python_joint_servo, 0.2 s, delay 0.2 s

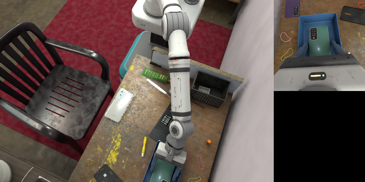R joints -28 67 52 -37 28 -127, 848 340 25, 65 2 -76, 3 -100 0, 83. Torso joints 409. Camera 974 274 984, -39 -17 -90, -41 91 1
arm.servo_j([-0.481, 1.173, 0.909, -0.642, 0.489, -2.210])
arm.gripper.move(0.083)
torso.move(0.409)

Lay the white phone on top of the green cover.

arm.servo_j([-0.457, 1.014, 1.112, -0.680, 0.444, -2.178])
